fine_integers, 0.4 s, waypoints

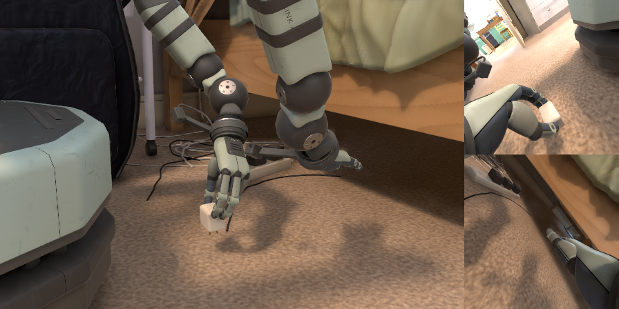R 601 -121 92, 22 11 -97, 85 46 25, 23, tips 46 87 62, 22 118 85, 4 129 86, -15 122 82. L 429 -46 81, -31 3 -95, 10 99 0, 36, tips 13 -14 104, 20 -63 105, 5 -63 105, -8 -34 50. Camera 69 -744 375, 48 84 -25, 87 -49 0
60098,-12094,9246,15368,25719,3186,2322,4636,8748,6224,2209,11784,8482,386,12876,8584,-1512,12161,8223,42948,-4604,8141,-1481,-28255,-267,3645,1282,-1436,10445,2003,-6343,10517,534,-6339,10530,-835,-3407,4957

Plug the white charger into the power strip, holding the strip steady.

60083,-12107,9252,15370,25715,3175,2325,4615,8760,6216,2252,12011,8185,366,12796,8675,-1515,12158,8227,47902,374,9538,7171,-27501,1069,2271,1471,-3766,9846,1882,-5118,10234,466,-5116,10103,-835,-3507,4757
